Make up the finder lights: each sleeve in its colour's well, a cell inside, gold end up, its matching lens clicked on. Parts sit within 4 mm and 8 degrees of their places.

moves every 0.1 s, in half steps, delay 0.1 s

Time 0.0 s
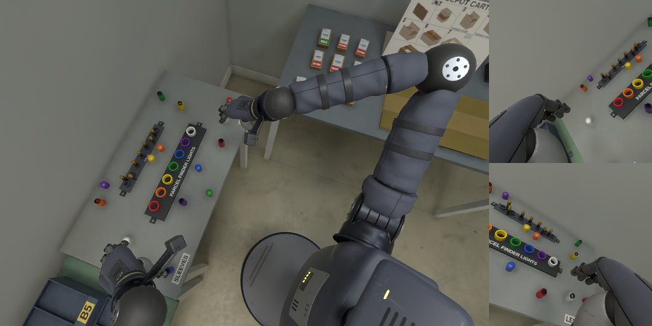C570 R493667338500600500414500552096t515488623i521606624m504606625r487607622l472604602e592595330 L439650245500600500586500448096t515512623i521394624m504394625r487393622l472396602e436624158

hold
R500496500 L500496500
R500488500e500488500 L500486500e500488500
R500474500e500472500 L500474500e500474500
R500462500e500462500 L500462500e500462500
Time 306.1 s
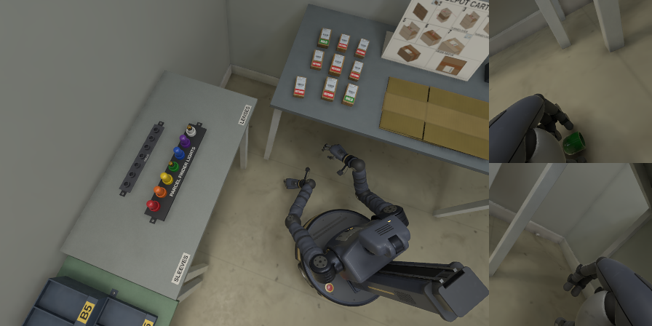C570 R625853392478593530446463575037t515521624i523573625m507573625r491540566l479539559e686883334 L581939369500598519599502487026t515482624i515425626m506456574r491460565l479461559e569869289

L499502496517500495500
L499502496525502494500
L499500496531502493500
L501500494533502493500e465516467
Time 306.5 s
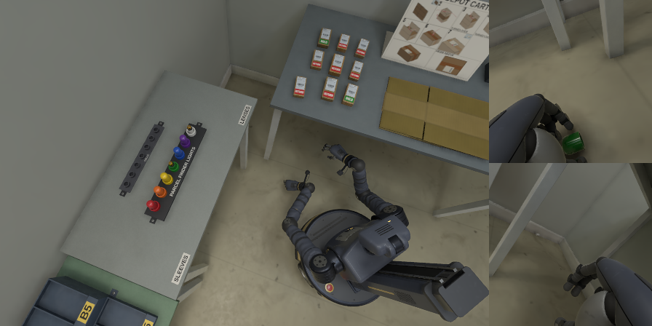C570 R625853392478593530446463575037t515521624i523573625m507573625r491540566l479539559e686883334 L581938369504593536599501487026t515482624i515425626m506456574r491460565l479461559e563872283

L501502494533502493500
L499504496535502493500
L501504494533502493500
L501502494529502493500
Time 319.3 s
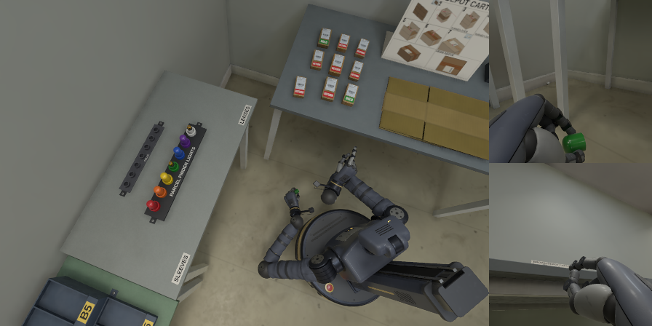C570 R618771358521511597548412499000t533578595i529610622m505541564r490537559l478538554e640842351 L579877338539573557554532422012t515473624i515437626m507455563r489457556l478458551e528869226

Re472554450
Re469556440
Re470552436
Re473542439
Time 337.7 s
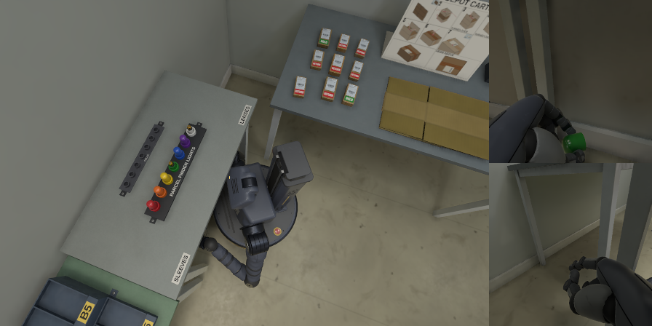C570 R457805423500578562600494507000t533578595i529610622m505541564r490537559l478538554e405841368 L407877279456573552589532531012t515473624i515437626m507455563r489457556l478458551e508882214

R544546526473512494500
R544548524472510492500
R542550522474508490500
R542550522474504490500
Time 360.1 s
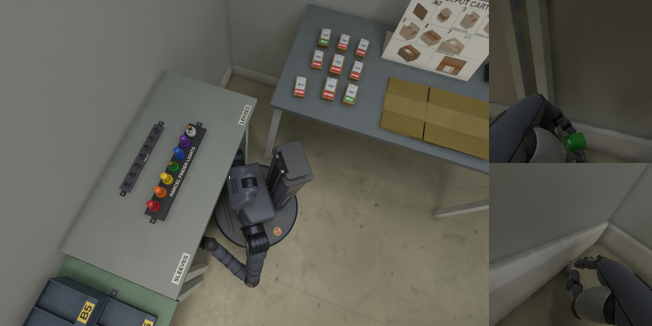C570 R450936524483596524503476597036t533578595i523620617m504639614r490537559l478538554e458880411 L407877279456573552589532531012t516473624i516437626m507455563r489457556l478458551e508882214

Rm500502499
hold
Re482490503
Re467482507
Re463476510
Re467476511
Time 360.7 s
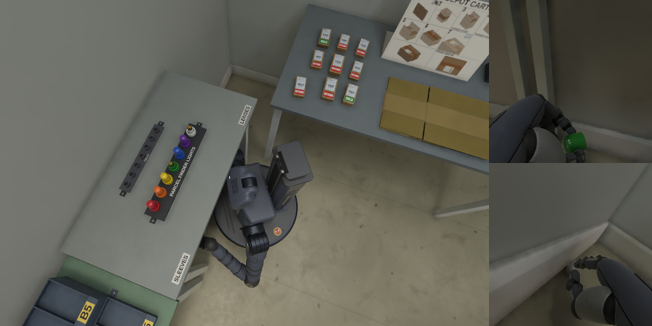C570 R450936524483596524503476597037t533578595i523620617m504639614r490537559l478538554e452877413 L407877279456573552589532531012t516473624i516437626m507455563r489457556l478458551e508882214

hold
R502500500
hold
R500500500
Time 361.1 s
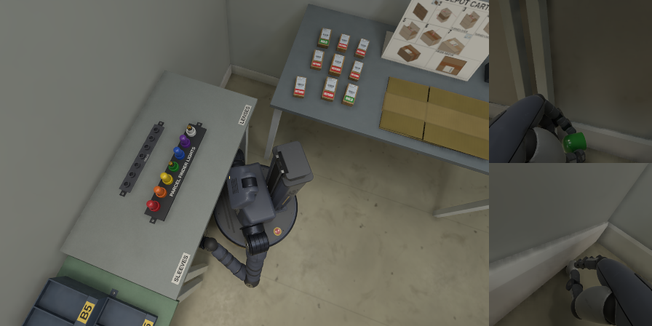C570 R450936524483596524503476597037t533578595i523620617m504639614r490537559l478538554e450875413 L407877279456573552589532531012t516473624i516437626m507455563r489457556l478458551e508882214

hold
R500500502
R500502512
R499504522
R498504527
R498506527e529490528
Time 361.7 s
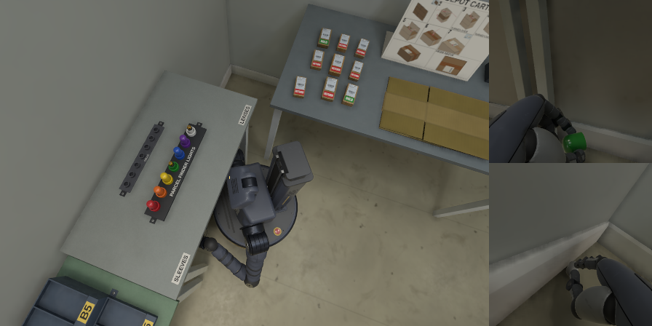C570 R450937527483596524503476597037t533578595i523620617m504639614r490537559l478538554e453873418 L407877279456573552589532531012t516473624i516437626m507455563r489457556l478458551e508882214

R500510526502500498500e536492527
R501514520e534492525
R500514512e525494518
R501512504e518500509
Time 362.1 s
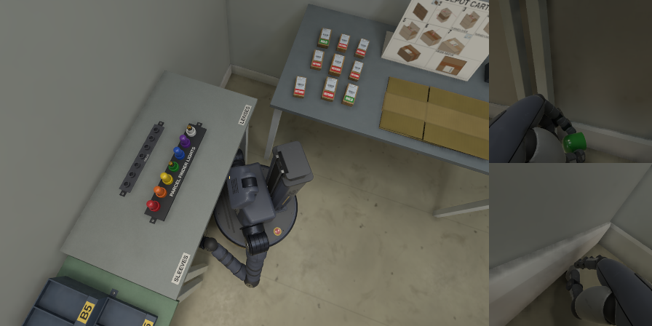C570 R450940532484596524503476597037t533578595i523620617m504639614r490537559l478538554e460871423 L407877279456573552589532531012t516473624i516437626m507455563r489457556l478458551e508882214

R500506500
hold
R504500499
R512498500
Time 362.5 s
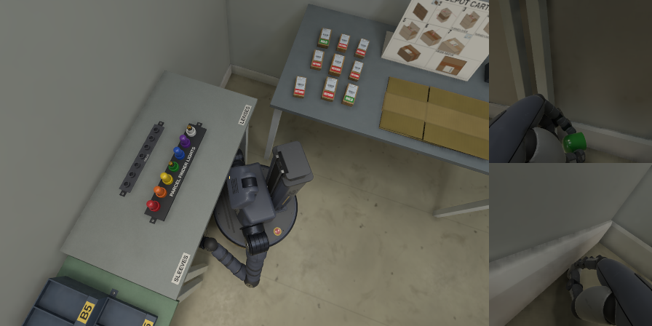C570 R450941532484596525503476597037t533578595i523620617m504639614r490537559l478538554e461872423 L407877279456573552589532531012t516473624i516437626m507455563r489457556l478458551e508882214

R514498500
R514498498
R514498498
R514500498
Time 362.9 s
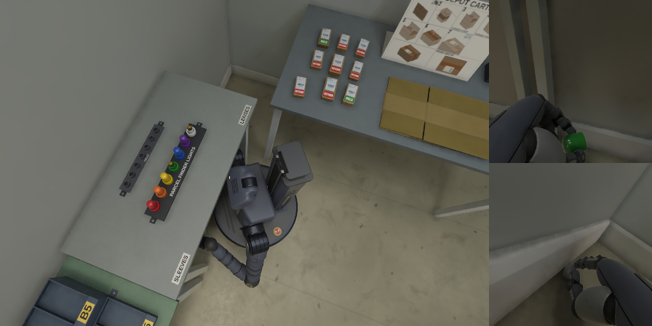C570 R453941532484596525503476597037t533578595i523620617m504639614r490537559l478538554e462873422 L407877279456573552589532531012t516473624i516437626m507455563r489457556l478458551e508882214

R514502498
R516502500
R516500500
R514500498
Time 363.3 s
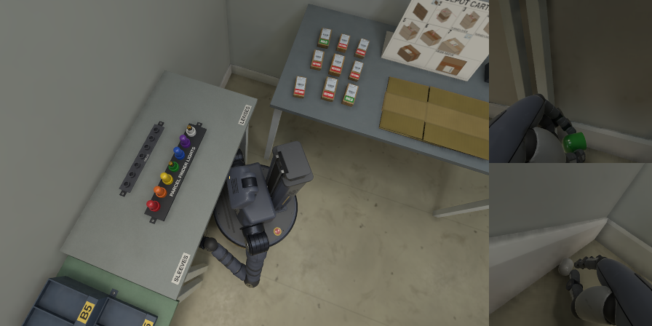C570 R457941532484596524503476597037t533578595i523620617m504639614r490537559l478538554e464874422 L407877279456573552589532531012t516473624i516437626m507455563r489457556l478458551e508882214

R512502498
R512504500
hold
R504500499
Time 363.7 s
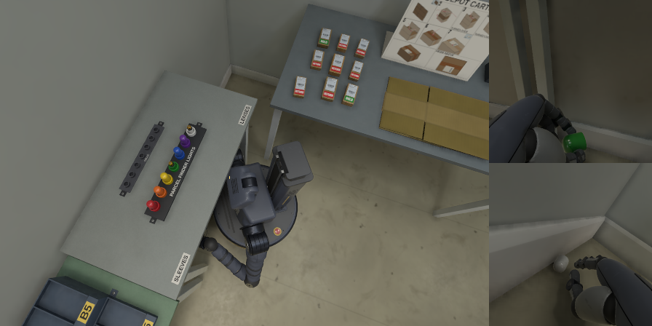C570 R459941532484596525503476597037t533578595i523620617m504639614r490537559l478538554e466874422 L407877279456573552589532531012t516473624i516437626m507455563r489457556l478458551e508882214

R504496499
R506490497
R503484493
R498482490 Lt500488497
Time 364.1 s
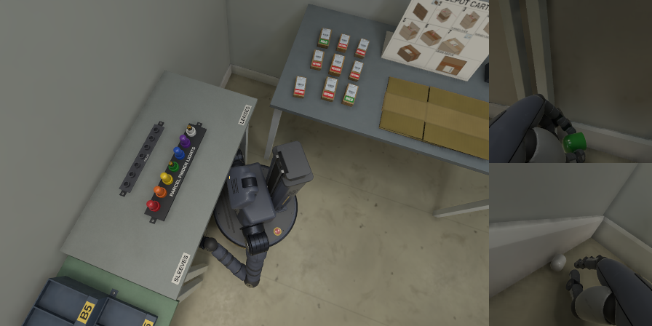C570 R460940531484596525503476597037t533578595i523620617m504639614r490537559l478538554e465876420 L407877279456573552589532531012t516473624i516437626m507455563r489457556l478458551e508882214

R497488492
hold
R500500500
hold
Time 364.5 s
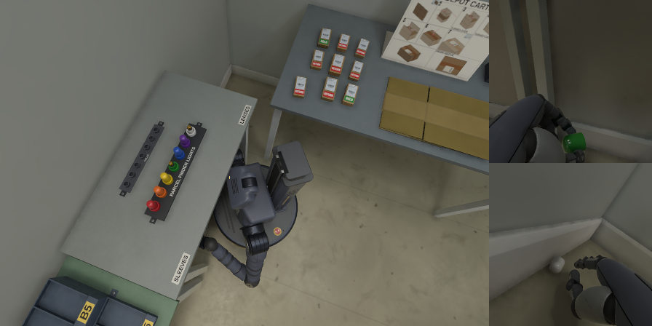C570 R459938530484596525503476597037t533578595i523620617m504639614r490537559l478538554e463877419 L407877279456573552589532531012t515473624i516437626m507455563r489457556l478458551e508882214

hold
hold
R484498504
R469498507
R459500508
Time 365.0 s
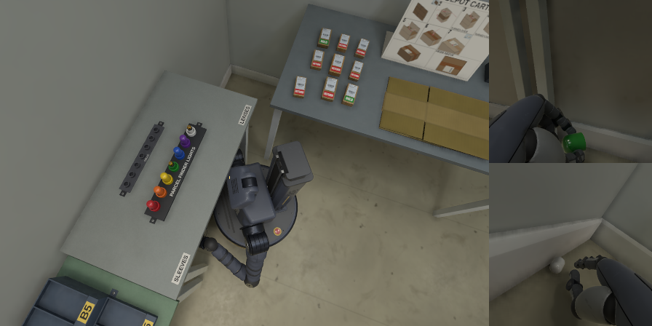C570 R457938531484596524503476597037t533578595i523620617m504639614r490537559l478538554e462875420 L407877279456573552589532531012t515473624i516437626m507455563r489457556l478458551e508882214

R457504509
R471508507
R486512504
R496512503
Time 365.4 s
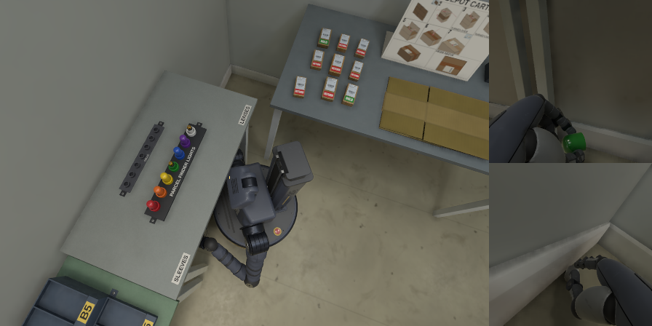C570 R450940532484596525503476597037t533578595i523620617m504639614r490537559l478538554e460872422 L407877279456573552589532531012t515473624i516437626m507455563r489457556l478458551e508882214

R498512500
R500508500
R502504500
R506500499
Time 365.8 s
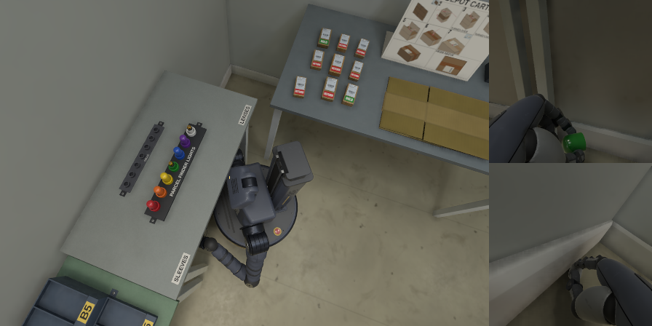C570 R450941532484596524503476597037t533578595i523620617m504639614r490537559l478538554e462872423 L407877279456573552589532531012t515473624i516437626m507455563r489457556l478458551e508882214

R508498499
R510498498
R512500498
R512500498
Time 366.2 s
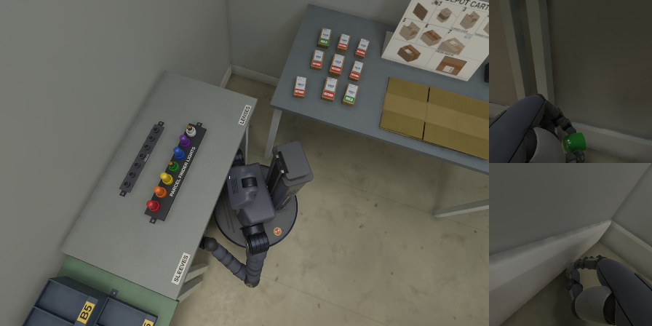C570 R451941532484596525503476597037t533578595i523620617m504639614r490537559l478538554e462873423 L407877279456573552589532531012t515473624i516437626m507455563r489457556l478458551e508882214

R510498498
R508500499
hold
hold
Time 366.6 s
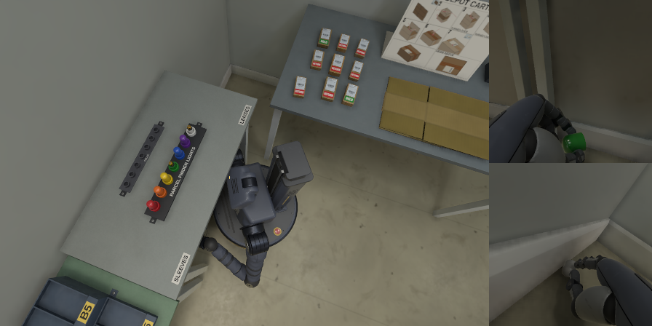C570 R453941532484596524503476597037t533578595i523620617m504639614r490537559l478538554e463874422 L407877279456573552589532531012t515473624i516437626m507455563r489457556l478458551e508882214

hold
R496492503
R492488503
R486492504 Lt502488497
R483500507
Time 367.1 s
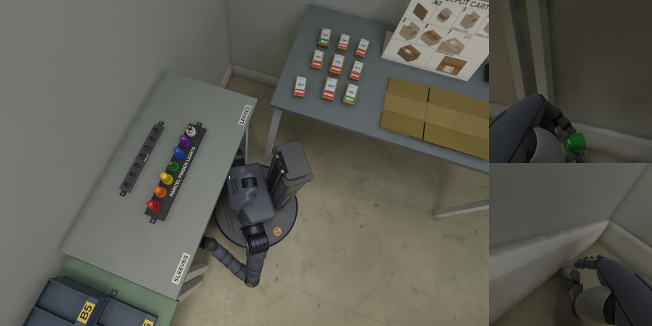C570 R452940532484596525503476597037t533578595i523620617m504639614r490537559l478538554e462873422 L407877279456573552589532531012t515473624i516437626m507455563r489457556l478458551e508882214

R485506506
R490510503
R496512501
R500510500
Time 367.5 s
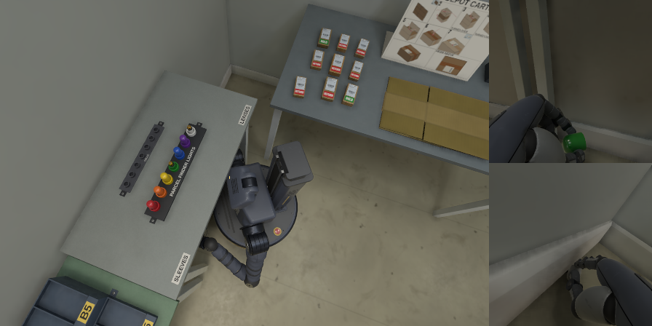C570 R450942533484596525503476597037t533578595i523620617m504639614r490537559l478538554e463871425 L407877279456573552589532531012t516473624i516437626m507455563r489457556l478458551e508882214

R504504499
R508500499i499498502
R512500498
R512500498
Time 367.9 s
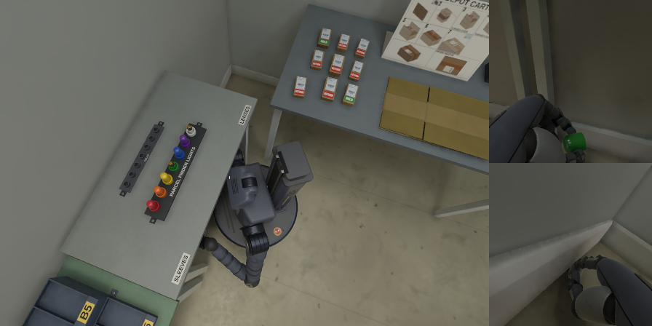C570 R451942533484595525503475597037t533578595i523620617m504639614r490537559l478538554e464871425 L407877279456573552589532531012t516473624i516437626m507455563r489457556l478458551e508882214

R512502498i499500500
R510502498i499503498
R506502499
Ri500503498
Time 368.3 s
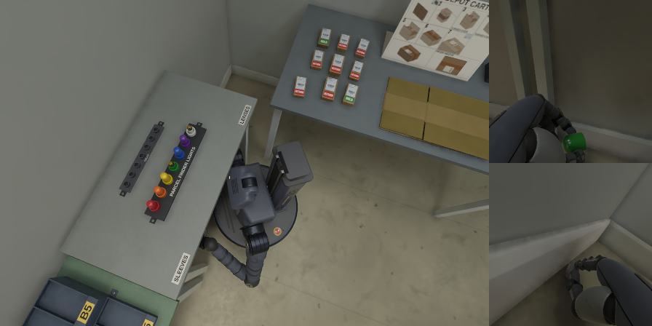C570 R453942533484595525503475597037t533578595i522620617m504639614r490537559l478538554e465872424 L407877279456573552589532531012t516473624i516437626m507455563r489457556l478458551e508882214

Ri501503499
Ri503503499
R500500500i503502499
R502500498i502498501
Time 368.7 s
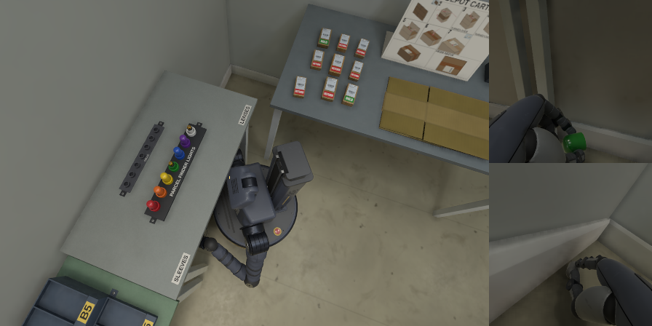C570 R453942533484596525503475597038t533578595i524623615m504639614r490537559l478538554e465872424 L407877279456573552589532531012t516473624i516437626m507455563r489457556l478458551e508882214

R503500493
R505500493i499497502
R505500493i497498501
R503502493i496498501
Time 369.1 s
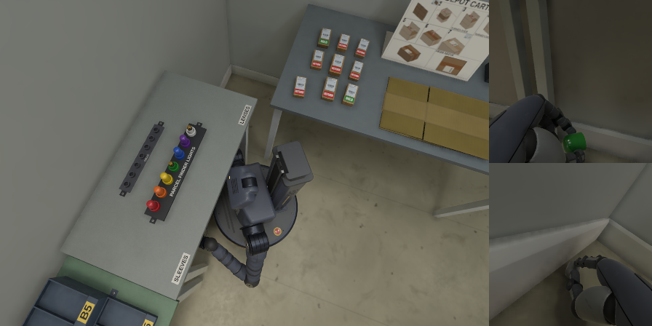C570 R454942532484595525503475597038t533578595i525622617m504639614r490537559l478538554e464874422 L407877279456573552589532531012t516473624i516437626m507455563r489457556l478458551e508882214

Ri496496502
R500502498i497502499
Ri499503498
Ri502503499
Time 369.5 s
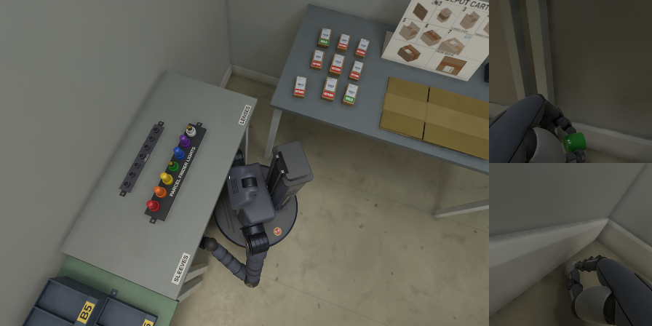C570 R454942531484595525503475597037t533578595i520620617m504639614r490537559l478538554e464874422 L407877279456573552589532531012t516473624i516437626m507455563r489457556l478458551e508882214

R500500500i504502499
R500494500i504502499
R498488500i504498501
R494486501i501497502
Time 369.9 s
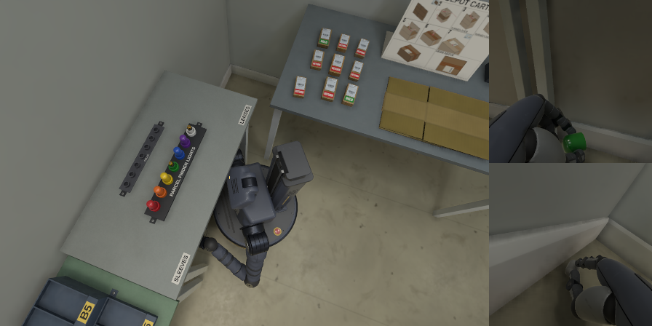C570 R454941531484595525503475597038t533578595i524623616m504639614r490537559l478538554e463875421 L407877279456573552589532531012t516473624i516437626m507455563r489457556l478458551e508882214

R486490504i499497502
R479498509i498499501
R479504509
R485506506i499501500
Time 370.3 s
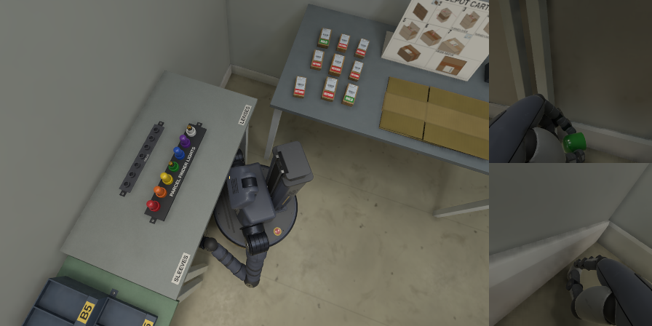C570 R451940532484596524503476597037t533578595i524620618m504639614r490537559l478538554e462872423 L407877279456573552589532531012t516473624i516437626m507455563r489457556l478458551e508882214

R490506503
hold
R500500500
Ri500499500
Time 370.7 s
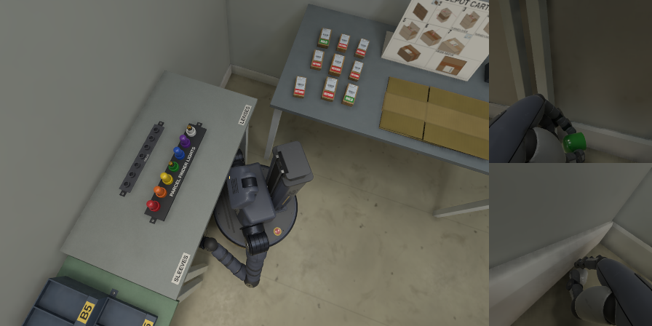C570 R449941533484596525503476597037t533578595i523620617m504639614r490537559l478538554e462871424 L407877279456573552589532531012t516473624i516437626m507455563r489457556l478458551e508882214

hold
R502502502i500498501
R504508501i500498502
R506510501
R506510501i499500500
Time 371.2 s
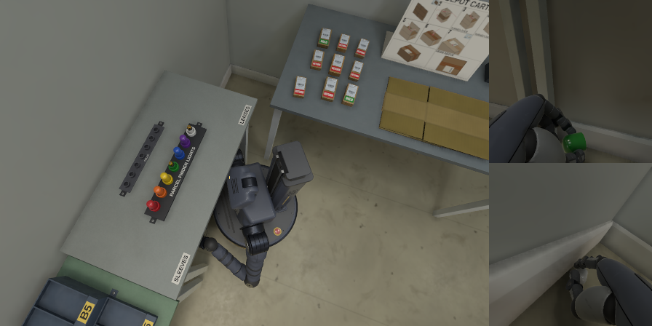C570 R450942533484596524503476597036t533578595i523619618m504639614r490537559l478538554e464871425 L407877279456573552589532531012t516473624i516437626m507455563r489457556l478458551e508882214

R506504501i500502499
R510498498
R514496498i500502499
R516496498
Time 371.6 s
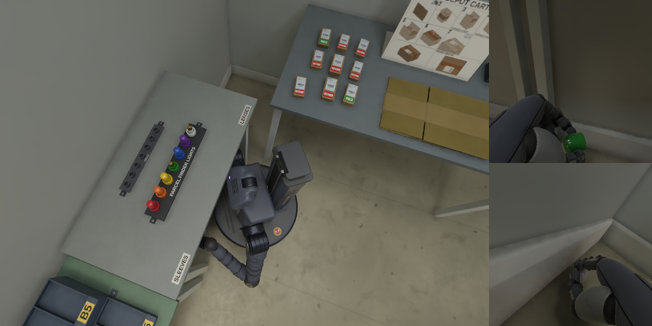C570 R452943533484596525503476597037t533578595i523620617m504639614r490537559l478538554e465872425 L407877279456573552589532531012t516473624i516437626m507455563r489457556l478458551e508882214

R516496500
R516496500
R516496500
R516498498
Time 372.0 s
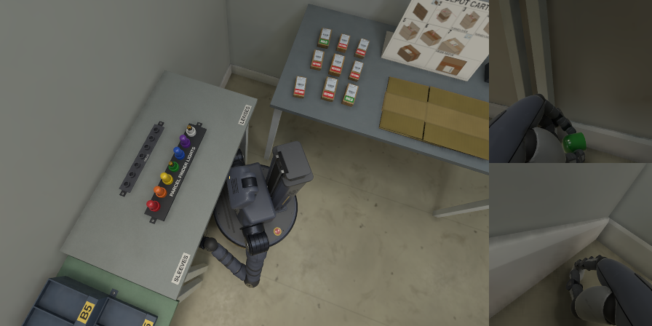C570 R455942533484596525503476597037t533578595i523621617m504639614r490537559l478538554e466873424 L407877279456573552589532531012t516473624i516437626m507455563r489457556l478458551e508882214

R516500498
R516500498
R512496498
R506492499i500502499
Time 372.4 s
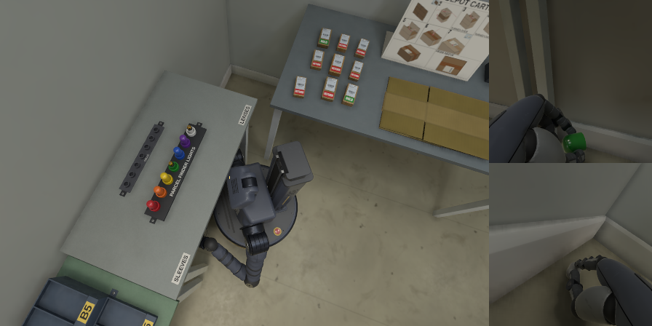C570 R459942532484596525503476597037t533578595i523621617m504639614r490537559l478538554e468874423 L407877279456573552589532531012t516473624i516437626m507455563r489457556l478458551e508882214

R498488498i500501500
R491482495
R491486495i500498501
R496494499
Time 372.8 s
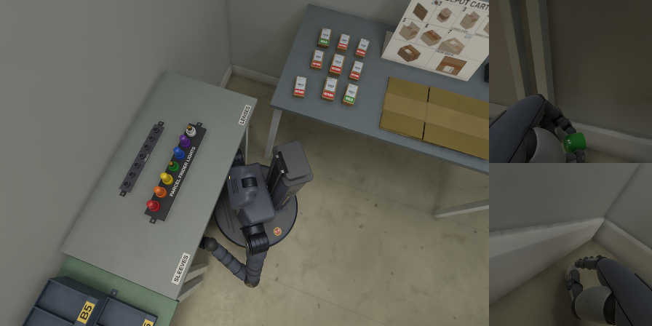C570 R458939532484596525503476597037t533578595i523621617m504639614r490537559l478538554e465876421 L407877279456573552589532531012t516473624i516437626m507455563r489457556l478458551e508882214

hold
R500498500
hold
hold
